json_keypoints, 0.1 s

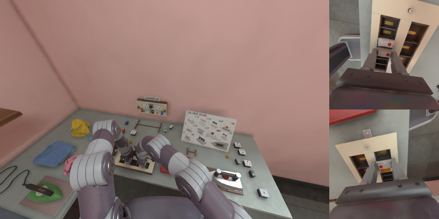R 403 163 73, -1 1 -100, -98 19 1, 42. L 426 280 74, 1 0 -100, 98 -19 0, 42. Base. Camera 28 3 911, 77 2 -64, 2 -100 0
{"right": {"points": [403.4, 162.1, 192.9, 433.0, 157.4, 72.7, 372.5, 168.9, 73.2]}, "left": {"points": [424.9, 279.9, 194.2, 455.8, 274.3, 74.4, 395.3, 286.2, 74.1]}, "base": [0.0, 0.0, 0.000]}

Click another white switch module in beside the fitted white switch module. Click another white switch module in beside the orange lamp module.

{"right": {"points": [403.2, 161.8, 181.2, 427.8, 158.1, 61.0, 377.0, 167.7, 61.4]}, "left": {"points": [424.8, 279.9, 182.9, 450.5, 275.0, 62.9, 399.8, 284.9, 62.8]}, "base": [0.0, -0.1, 0.000]}
